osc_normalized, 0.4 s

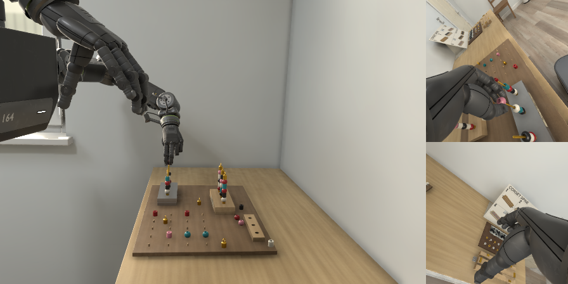R 434 -308 378, 0 0 -100, 100 0 0, 81, tips 13 -10 103, 18 89 104, 3 90 105, -11 90 102, -24 88 86. L 375 335 136, 0 0 -100, -34 94 0, 9, tips 13 -27 105, 21 -48 106, 6 -50 105, -8 -35 51, -18 -33 47. Base. Camera 608 -711 416, -8 98 -20, 100 9 3

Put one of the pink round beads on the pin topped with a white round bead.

[0.000, 0.000, 0.000, 0.000, 0.000, 0.000, -1.00, 0.000, 0.000, 0.000, 0.000, 0.000, 0.000, 0.000, 0.000, 0.000, 0.000, 0.000, 0.000, 0.000, 0.000, 0.000, 0.003, -0.003, -0.184, 0.000, 0.000, 0.000, 1.00, 0.000, 0.000, 0.000, 0.000, 0.000, 0.000, 0.000, 0.000, 0.000, 0.000, 0.000, 0.000, 0.000, 0.000, 0.000, 0.000, 0.000, 0.000]
